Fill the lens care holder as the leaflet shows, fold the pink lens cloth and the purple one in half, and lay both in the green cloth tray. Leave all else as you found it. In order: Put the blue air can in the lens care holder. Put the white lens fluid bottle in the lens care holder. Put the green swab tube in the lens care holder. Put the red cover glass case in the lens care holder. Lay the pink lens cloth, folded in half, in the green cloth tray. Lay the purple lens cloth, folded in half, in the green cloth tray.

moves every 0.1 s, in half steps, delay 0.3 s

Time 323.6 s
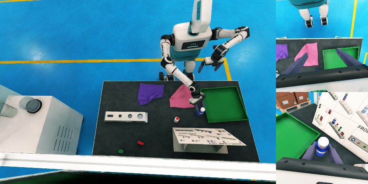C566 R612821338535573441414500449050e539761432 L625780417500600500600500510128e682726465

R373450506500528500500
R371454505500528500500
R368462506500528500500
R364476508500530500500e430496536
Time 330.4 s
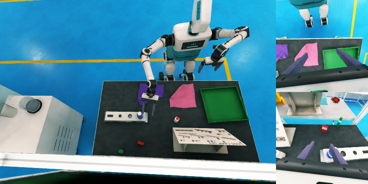C566 R499800330484570430403501523069e495756451 L625780417500600500600500510128e682726465

R621520489494500501500
R621526489494500501500
R616530489494500501500
R609530489494500501500
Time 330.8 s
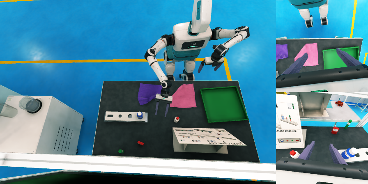C566 R526801327483567427403500523066e505752445 L625780417500600500600500510128e682726465

R596528490494498501500
R574522493496498500500
R547514497e534502491
R524508499
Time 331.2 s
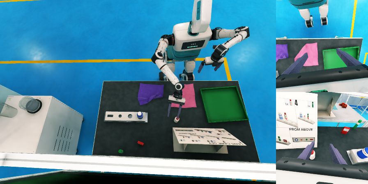C566 R551807325482563425403500524066e520753438 L625780417500600500600500510128e682726465

hold
R501500498500500500500
hold
hold
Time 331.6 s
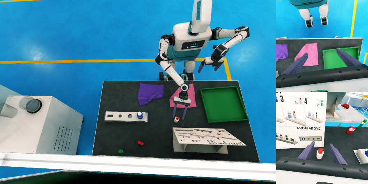C566 R560810324482562424403501523066e528755435 L625780417500600500600500510128e682726465

hold
R500500500
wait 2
R500512500
R501528498
R502552497
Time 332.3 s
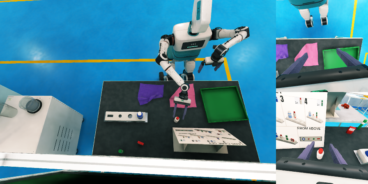C566 R560810324482562424403501523066e529755435 L625780417500600500600500510128e682726465

R504568498
R502570497
R502562497499500502468e500542493
R500546500e497536493
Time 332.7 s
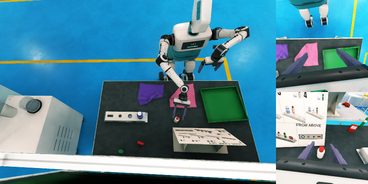C566 R560818323482562424403501523066e529758434 L625780417500600500600500510128e682726465

R497532501
R500514500
hold
hold
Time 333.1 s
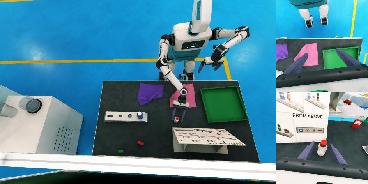C566 R561831323482562424403500523058e530767432 L625780417500600500600500510128e682725465

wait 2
R500488500
R495474504
R479462515
R461460532
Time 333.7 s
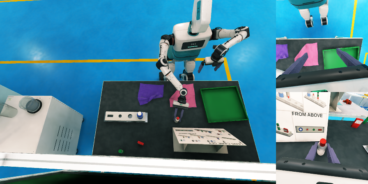C566 R561831323482562424403500523037e530767432 L625780417500600500600500510128e682726465

R434470555
R411484572
R402494579
R401496581e386504570
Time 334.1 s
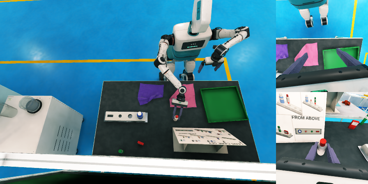C566 R556825326482562424403500523037e523762434 L625780417500600500600500510128e682726465

R401494581
R399492580
R401492577e406532594
R395494571
